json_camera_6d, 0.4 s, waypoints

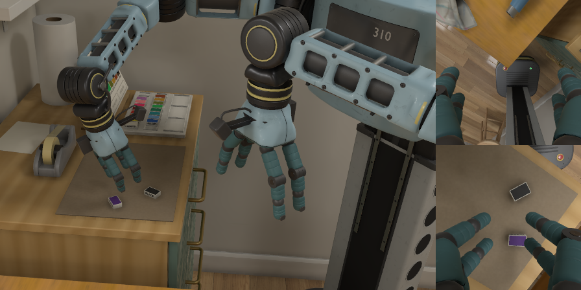R -194 60 1057, 21 75 62, 53 45 -72, 40, tips 19 -28 131, 19 28 131, -19 29 131, -19 -28 131. L 60 56 757, -6 87 49, -59 -43 68, 112, tips 19 66 131, 19 -66 131, -19 -66 131, -19 66 131. Base. Camera 1446, 6 -87 -49
{"right": {"position": [-0.194, 0.060, 1.057], "rotation": [0.821, -0.480, 0.308, 0.532, 0.448, -0.718], "gripper": 0.040, "thumb": [0.019, -0.028, 0.131], "index": [0.019, 0.028, 0.131], "middle": [-0.019, 0.029, 0.131], "ring": [-0.019, -0.028, 0.131]}, "left": {"position": [0.060, 0.056, 0.757], "rotation": [-0.805, 0.254, -0.536, -0.591, -0.427, 0.684], "gripper": 0.112, "thumb": [0.019, 0.066, 0.131], "index": [0.019, -0.066, 0.131], "middle": [-0.019, -0.066, 0.131], "ring": [-0.019, 0.066, 0.131]}, "base": [0.000, 0.000, 0.000]}

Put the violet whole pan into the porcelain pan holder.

{"right": {"position": [-0.195, 0.073, 1.046], "rotation": [0.839, -0.460, 0.291, 0.502, 0.450, -0.738], "gripper": 0.041, "thumb": [0.019, -0.028, 0.131], "index": [0.019, 0.027, 0.131], "middle": [-0.019, 0.029, 0.131], "ring": [-0.019, -0.029, 0.131]}, "left": {"position": [0.060, 0.056, 0.757], "rotation": [-0.805, 0.254, -0.536, -0.591, -0.428, 0.684], "gripper": 0.112, "thumb": [0.019, 0.066, 0.131], "index": [0.019, -0.066, 0.131], "middle": [-0.019, -0.066, 0.131], "ring": [-0.019, 0.066, 0.131]}, "base": [0.000, 0.000, 0.001]}
